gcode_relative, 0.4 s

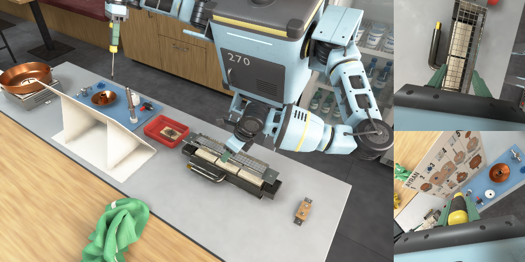R 394 -408 380, 33 1 -95, -46 -87 -17, 29. L 394 85 91, -1 -34 -94, -100 0 1, 57. Base. Camera 1006 387 802, -60 -43 -67, -57 82 -1

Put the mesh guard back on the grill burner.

T1 G91 G1 X0.0 Y0.0 Z0.0 A0.0 B0.0 C0.0 S0.3
T2 G91 G1 X10.9 Y9.1 Z-7.7 A0.0 B0.0 C0.0 S47.4
